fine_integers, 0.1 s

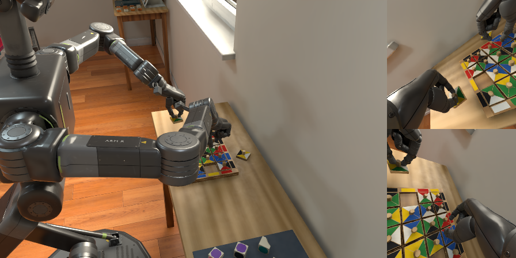R 542 60 71, 0 0 -100, 72 70 0, 11, tips 15 28 125, 15 66 125, 7 43 74, -10 41 66, -22 39 59. L 440 256 80, -1 0 -100, -100 -9 1, 2, tips 15 -34 124, 16 -57 126, 6 -45 65, -10 -42 58, -22 -41 52. Base. Camera 275 -806 781, 17 79 -58, 97 -22 -1
54197,6009,7071,-12209,-28938,24,1122,1486,2812,12487,1547,6596,12517,678,4272,7355,-991,4070,6623,-2157,3927,5929,44045,25621,8007,23157,-21207,-93,215,1508,-3375,12438,1593,-5681,12551,600,-4499,6530,-983,-4172,5767,-2183,-4146,5210,0,0,0

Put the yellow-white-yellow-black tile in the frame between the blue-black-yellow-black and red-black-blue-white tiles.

56211,5484,7051,-13210,-28490,45,1131,1497,2799,12490,1535,6576,12511,578,4354,7433,-994,4070,6640,-2116,3862,5854,44476,24039,7978,19308,-24698,23,44,1586,-4099,12249,1675,-5064,12298,596,-4505,6479,-994,-4124,5777,-2128,-4077,5266,9,3,1
